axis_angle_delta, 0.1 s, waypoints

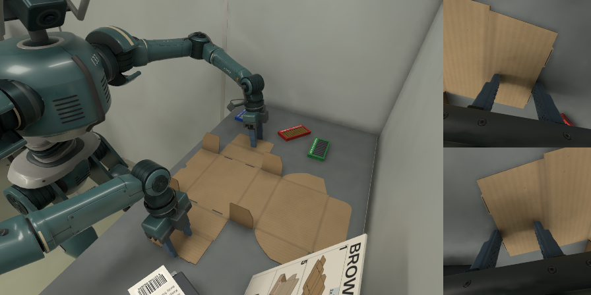R 462 -150 16, 21 5 -98, 12 99 8, 52. L 519 334 16, 20 -9 -98, 11 99 -7, 52. Base. Camera 682 -477 596, -28 75 -60, 93 37 3

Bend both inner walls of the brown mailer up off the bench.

right position: 0.1 0.8 1.6; rotation: 0.89 -0.40 0.23 1.3; gripper: 5.0
left position: 0.0 -1.0 1.7; rotation: -0.93 -0.10 -0.35 1.2; gripper: 5.0
base: 0.0 0.0 0.0
